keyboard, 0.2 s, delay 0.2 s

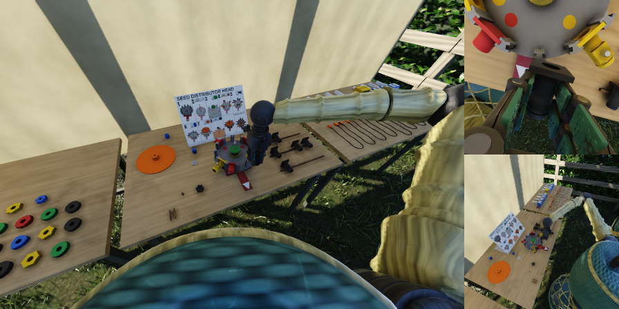R 103 525 449, 1 100 0, 93 -1 37, 27. Base. Head -4 48. Camera 1493, 0 74 67, 100 0 0

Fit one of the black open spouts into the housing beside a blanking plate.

> a6 f6 s2 x10
